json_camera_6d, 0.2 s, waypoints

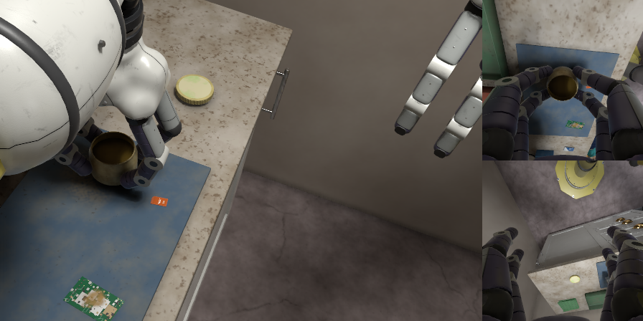R 312 -108 730, -18 62 77, -55 59 -60, 202, tips 29 -117 235, 29 116 235, -29 116 235, -29 -116 235. L -196 -7 761, -16 61 77, 96 27 -1, 44, tips 30 34 234, 29 -35 234, -29 -35 234, -29 34 234. Camera 667, 17 -62 -77
{"right": {"position": [0.312, -0.108, 0.730], "rotation": [0.817, 0.526, -0.235, -0.549, 0.586, -0.595], "gripper": 0.202, "thumb": [0.029, -0.117, 0.235], "index": [0.029, 0.116, 0.235], "middle": [-0.029, 0.116, 0.235], "ring": [-0.029, -0.116, 0.235]}, "left": {"position": [-0.196, -0.007, 0.761], "rotation": [0.215, -0.744, 0.633, 0.963, 0.271, -0.010], "gripper": 0.044, "thumb": [0.030, 0.034, 0.234], "index": [0.029, -0.035, 0.234], "middle": [-0.029, -0.035, 0.234], "ring": [-0.029, 0.034, 0.234]}}

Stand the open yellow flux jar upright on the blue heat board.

{"right": {"position": [0.313, -0.108, 0.730], "rotation": [0.817, 0.526, -0.236, -0.549, 0.587, -0.595], "gripper": 0.202, "thumb": [0.029, -0.117, 0.235], "index": [0.029, 0.116, 0.235], "middle": [-0.029, 0.116, 0.235], "ring": [-0.029, -0.116, 0.235]}, "left": {"position": [-0.199, 0.000, 0.770], "rotation": [0.213, -0.739, 0.639, 0.962, 0.274, -0.003], "gripper": 0.029, "thumb": [0.030, 0.023, 0.231], "index": [0.029, -0.019, 0.230], "middle": [-0.029, -0.020, 0.230], "ring": [-0.029, 0.020, 0.230]}}
